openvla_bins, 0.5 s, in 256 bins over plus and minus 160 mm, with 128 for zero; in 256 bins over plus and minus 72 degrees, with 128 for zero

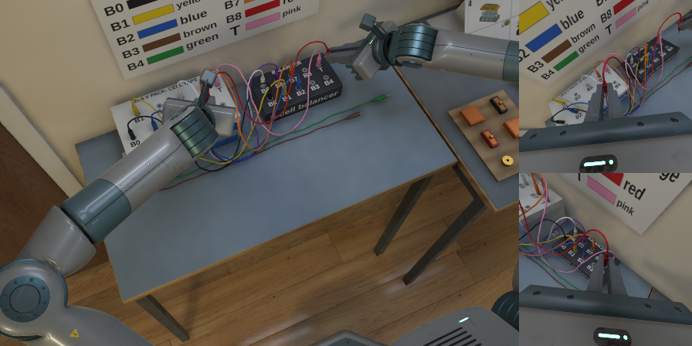R 175 -280 1177, -50 -14 86, 59 -78 22, 9. L -112 -151 1052, 0 -33 94, 99 15 5, 9. Base. Camera 1101, -3 -45 -89

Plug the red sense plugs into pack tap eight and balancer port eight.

102 123 171 132 116 146 0 139 113 175 144 131 114 0 128 128 128
